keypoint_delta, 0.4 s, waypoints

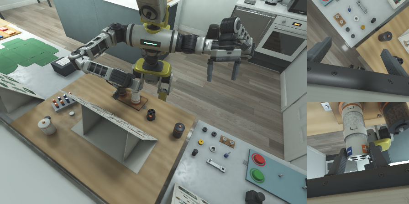R -61 558 595, 26 76 59, -92 1 40, 49. L 336 400 510, 7 88 -47, -99 0 -16, 110. Base. Camera 704, 5 75 66, 100 -7 0

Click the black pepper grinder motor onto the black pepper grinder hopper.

R500491500513500494487500506 L500500500 B500500500
